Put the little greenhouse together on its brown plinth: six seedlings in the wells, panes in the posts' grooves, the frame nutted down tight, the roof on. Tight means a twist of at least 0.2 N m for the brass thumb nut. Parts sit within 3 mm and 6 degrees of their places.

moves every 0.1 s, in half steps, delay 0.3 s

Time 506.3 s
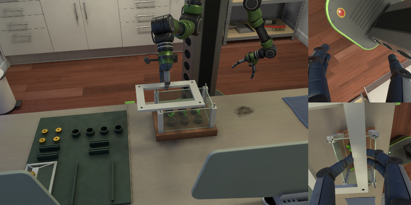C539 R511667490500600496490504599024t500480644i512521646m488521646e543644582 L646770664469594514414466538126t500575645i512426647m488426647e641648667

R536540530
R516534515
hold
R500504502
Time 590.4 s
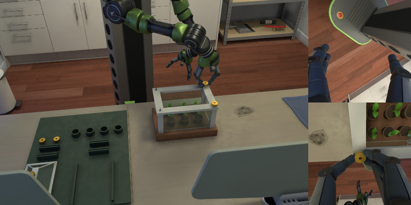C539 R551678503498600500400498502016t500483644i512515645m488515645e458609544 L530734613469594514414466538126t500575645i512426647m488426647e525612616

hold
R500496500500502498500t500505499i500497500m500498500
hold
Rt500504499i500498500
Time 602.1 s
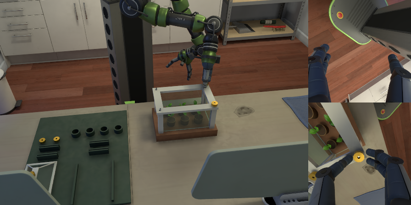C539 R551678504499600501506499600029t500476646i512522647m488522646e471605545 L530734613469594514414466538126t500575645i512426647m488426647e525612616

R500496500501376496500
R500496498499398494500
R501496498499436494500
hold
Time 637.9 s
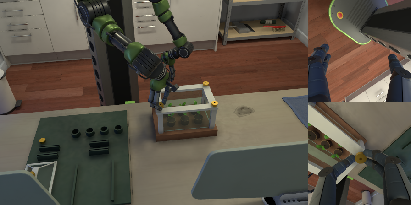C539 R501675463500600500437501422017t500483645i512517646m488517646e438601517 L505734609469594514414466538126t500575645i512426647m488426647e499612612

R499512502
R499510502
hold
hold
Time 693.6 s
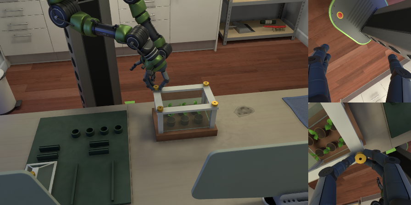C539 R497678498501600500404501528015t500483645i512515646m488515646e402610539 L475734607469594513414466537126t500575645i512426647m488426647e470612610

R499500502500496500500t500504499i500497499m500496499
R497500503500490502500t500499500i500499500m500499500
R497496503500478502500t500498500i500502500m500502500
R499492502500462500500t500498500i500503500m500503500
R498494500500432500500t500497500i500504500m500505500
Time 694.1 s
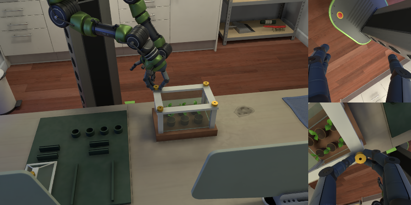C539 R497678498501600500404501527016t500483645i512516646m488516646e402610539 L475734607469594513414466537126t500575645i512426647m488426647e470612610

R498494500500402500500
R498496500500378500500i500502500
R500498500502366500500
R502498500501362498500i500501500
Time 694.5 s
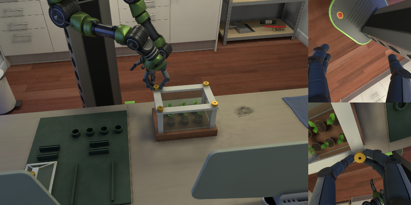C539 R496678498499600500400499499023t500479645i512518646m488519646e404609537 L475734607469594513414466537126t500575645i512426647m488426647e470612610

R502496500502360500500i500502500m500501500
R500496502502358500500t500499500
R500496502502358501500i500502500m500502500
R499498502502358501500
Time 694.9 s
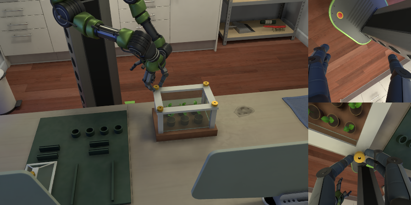C539 R496678498500600499429499430025t500478645i512520646m488521646e413605530 L475734607469594513414466537126t500575645i512426647m488426647e470612610

R499498502500360502500t500499500
R497496503500360502500
R496496501500360502500
R496496501499358504500
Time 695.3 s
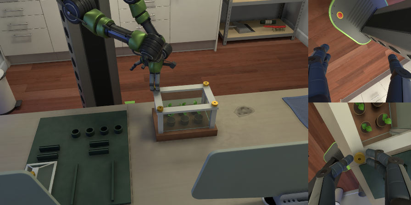C539 R497678498501600499505499400028t500477645i512522646m488522646e427596523 L475734607469594513414466537126t500575645i512426647m488426647e469612610

R496496501499358502500
R497496503499358502500
R497498503499358502500
R496498501497358503500
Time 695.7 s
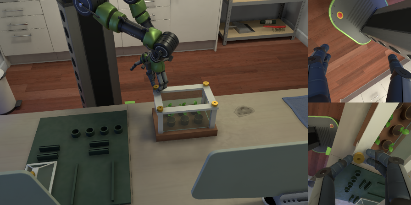C539 R497678498501600500577499436029t500477645i512522646m488523646e438589522 L475734607469594513414466537126t500575645i512426647m488426647e469612610

R496498501496358501500
R496498499496360501500
R496498499496360501500
R496498499496358501500
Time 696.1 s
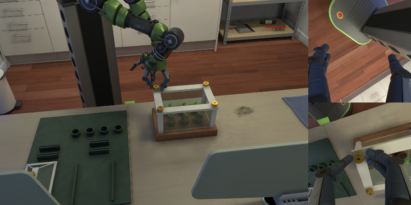C539 R497678498501600501599499514029t500476645i512522646m488523646e437592529 L475734607469594513414466537126t500575645i512426647m488426647e469612610

R496498499496358499500
R496498501498358499500
R496498501498358499500
R498498500498358499500
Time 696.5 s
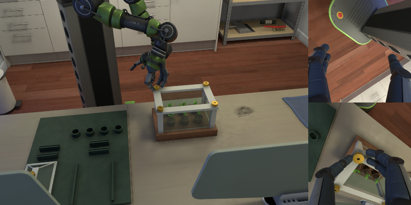C539 R497678498500600501557499582029t500476645i512522646m488523646e424601537 L475734607469594513414466537126t500575645i512426647m488426647e469612610

R498498499497360497500
R500498498497366497500
R498498499499374496500t500501500
R500496498499396496500
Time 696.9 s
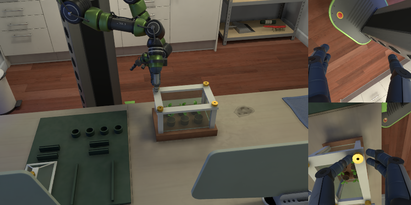C539 R496678499499600501477498597030t500476645i512522646m488523646e410608540 L475734607469594513414466537126t500575645i512426647m488426647e470612610

R501496498499436496500
R500498500499470496500
hold
hold
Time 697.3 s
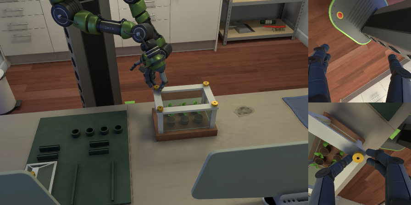C539 R496678498499600500420499559029t500476645i512522646m488523646e403610540 L475734607469594513414466537126t500575645i512426647m488426647e470612610

hold
R498500499500502500500t500503500i500498500m500498500
R497502497500504500500t500510500i500490500m500489500
R498500499500510500500t500503499i500499500m500499500
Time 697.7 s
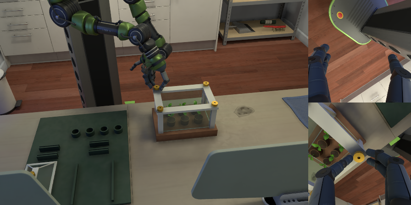C539 R497678498500600500415500553029t500477645i512522646m488523646e402610540 L475734607469594513414466537126t500575645i512426647m488426647e470612610

R498500500500520500500t500506498i500496499m500496499
R497500503500550500500t500507496i500495498m500496498
R496500501500584500500t500509497i500494498
R496498501500612500500t500509497i500494498m500495498
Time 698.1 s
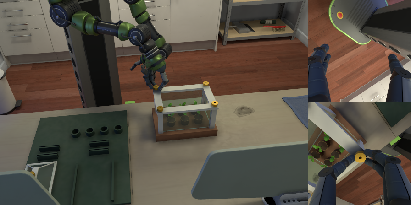C539 R497678498500600500418500558021t500481645i512518646m488518646e403610540 L475734607469594513414466537126t500575645i512426647m488426647e470612610

R498498500498626500500m500496499
R498498500498632500500t500509497
R499498502498634500500
R499498502498636500500
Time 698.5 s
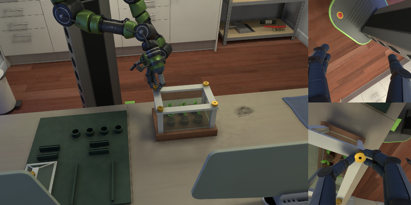C539 R496678498500600501462499592016t500482644i512516645m488515645e409608540 L475734607469594513414466537126t500575645i512426647m488426647e470612610

R499496502498636500500
R498496500499636502500
R498498500500636502500
R500496500500634502500
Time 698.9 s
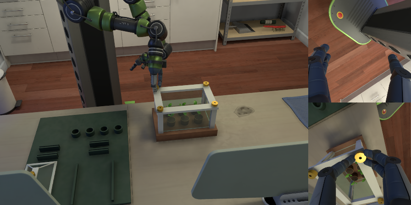C539 R496678498501600500539499592016t500483644i512516645m488515645e422603537 L475734607469594513414466537126t500575645i512426647m488426647e470612610

R498496500500634502500
R498496500502634501500
R498496500502636501500
R498496500502636501500
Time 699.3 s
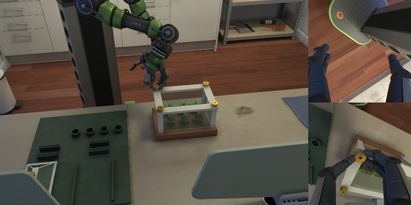C539 R497678498501600499593499537016t500483644i512517645m488515645e435594531 L475734607469594513414466537126t500575645i512426647m488426647e470612610

R500496500502636500500
R500496500502634500500
R500496500502634500500
R500496500502634500500
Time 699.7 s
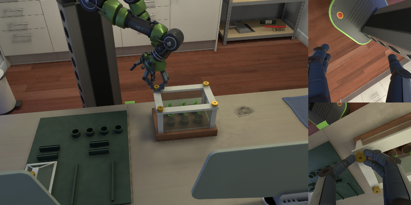C539 R496678498500600499592499460016t500483644i512516645m488515645e440588523 L475734607469594513414466537126t500575645i512426647m488426647e470612610

R500496500501636498500
R498496500501636498500
R498496500501636496500
R498496500501636496500
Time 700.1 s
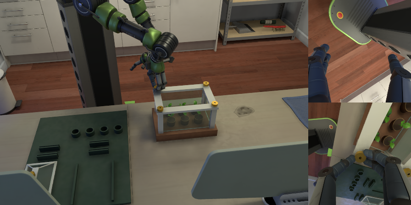C539 R496678498499600498537499407016t500483644i512516645m488515645e432593521 L475734607469594513414466537126t500575645i512426647m488426647e469612610

R498498499501636496500
R498496499501636496500
R498496499501636496500
R498496499501636496500
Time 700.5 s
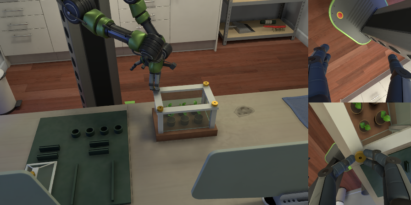C539 R497678498499600499459498409016t500483644i512516645m488515645e418602527 L475734607469594513414466537126t500575645i512426647m488426647e470612610

R498496500499634496500
R498496500499630496500
R498496500497624497500
R500496500499600494500
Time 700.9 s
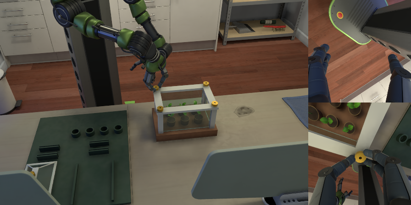C539 R496678498498600500406498465016t500483644i512516645m488515645e407608534 L475734607469594513414466537126t500575645i512426647m488426647e470612610

R500496502497560495500
hold
R498496500498508499500
R498496500
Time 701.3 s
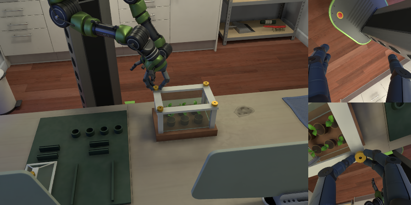C539 R497678498500600500403500525016t500483644i512516645m488515645e402610539 L475734607469594513414466537126t500575645i512426647m488426647e470612610

Rt500507498i500495499
Rt500504499i500497500m500499500
R498496500500496500500t500501500i500499500
R496496501500490500500t500499500i500500499m500501500
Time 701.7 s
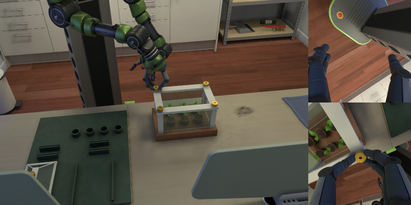C539 R497678498500600499404500528016t500483644i512517646m488515645e402610539 L475734607469594513414466537126t500575645i512426647m488426647e469612610

R496496501500478500500t500498500i500502500m500502500
R498494500500462500500t500497500i500503500m500503500
R498494500500432500500i500502500
R499496502500402502500
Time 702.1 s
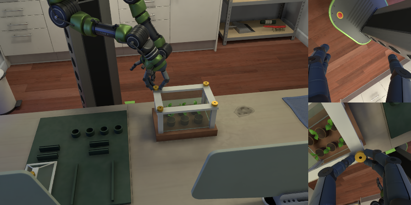C539 R496678498500600499403500523019t500481645i512518646m488516646e402610539 L475734607469594513414466537126t500575645i512426647m488426647e470612610

R498498500502380500500i500501500m500502500
R500498500502366500500t500499500i500502500m500503500
R502498500501360498500t500498500
R502496501502358500500m500502501
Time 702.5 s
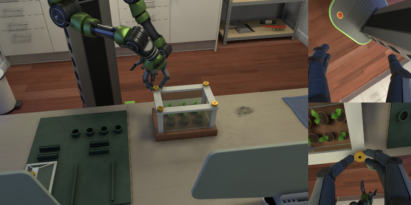C539 R496678498499600499404499474023t500479645i512520646m488519646e405608536 L475734607469594513414466537126t500575645i512426647m488426647e470612610

R500496502502358500500t500498501i500501501m500502501
R499496502502360501500
R497498503502360501500
R497498503500358502500
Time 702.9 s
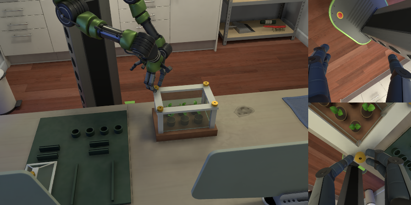C539 R497677498500600499454499411028t500477645i512522646m488522646e417603527 L475734607469594513414466537126t500575645i512426647m488426647e470612610

R497498503500358502500
R497496503501358504500
R497496503499360504500
R496496501499360504500
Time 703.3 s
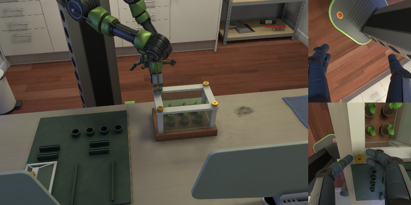C539 R497678498502600499535499406029t500476646i512522647m488522647e430594522 L475734607469594513414466537126t500575645i512426647m488426647e469612610

R496498501499358502500
R496496501499358502500
R496498501497358503500
R496498501496358501500
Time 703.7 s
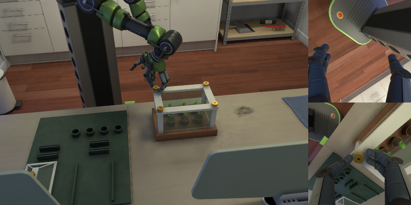C539 R497677498501600501593499462029t500476646i512522647m488522647e439588523 L475734607469594513414466537126t500575645i512426647m488426647e469612610

R496498501496358501500
R496498501496358501500
R496498501496360501500
R496498501498360500500t500501499
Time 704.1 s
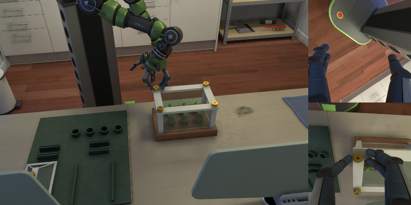C539 R497677498501600501590499544029t500476646i512522647m488522647e434594531 L475734607469594513414466537126t500575645i512426647m488426647e469612610

R496498501498360500500
R496498499498358499500
R496498499498358499500
R496498499500360498500
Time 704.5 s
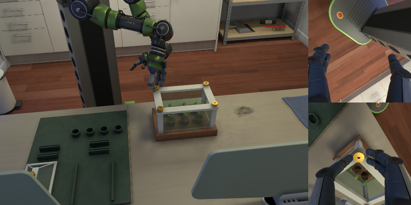C539 R497677498499600501529499596029t500477645i512522647m488522647e421603538 L475734607469594513414466537126t500575645i512426647m488426647e470612610

R496498501499366496500
R498498500499374496500
R500498498499396494500
R501498498499436494500
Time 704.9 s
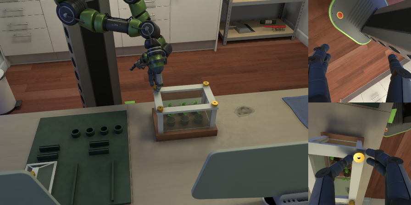C539 R496677498498600501449498586028t500477645i512522647m488522647e407608540 L475734607469594513414466537126t500575645i512426647m488426647e470612610

R500498498499470496500
hold
R499498502
hold
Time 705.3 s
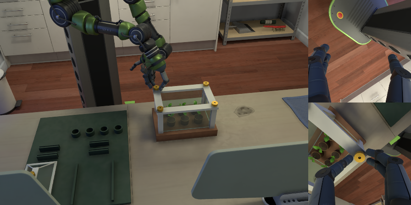C539 R497677498500600499416500554029t500477645i512522647m488522647e403610540 L475734607469594513414466537126t500575645i512426647m488426647e470612610

hold
hold
hold
R497500503
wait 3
R498502500500502500500t500502501i500496500m500496500
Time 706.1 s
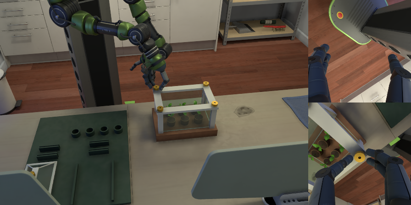C539 R496677498500600500415500553029t500477645i512522647m488522647e402610540 L475734607469594513414466537126t500575645i512426647m488426647e470612610

R500504500500504500500t500510501i500494500m500490500
R500502500500510500500m500495500
R500500500500520500500t500503500i500494500m500494500
R496500501500550500500t500503498i500498499m500498499
R497502503500584500500t500507497i500495498m500495498
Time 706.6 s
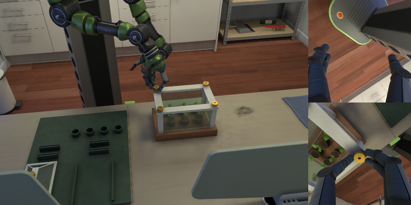C539 R497678498500600500417500555018t500482646i512518647m488516647e403610540 L475734607469594513414466537126t500575645i512426647m488426647e470612610

R496500501500612500500t500512495i500494497m500493497
R498500500500626500500t500514495i500493497m500492497
R498498500498632500500m500493498
R499498502498634500500i500493498
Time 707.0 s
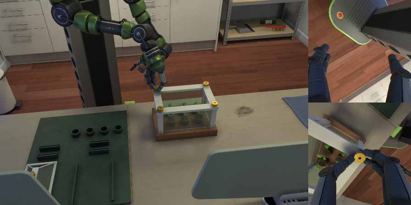C539 R496678498500600501445500584017t500482646i512516646m488515646e406609540 L475734607469594513414466537126t500575645i512426647m488426647e470612610

R499498502498634500500t500512496
R499498502498634500500
R500498502500634502500
R500498502500636502500
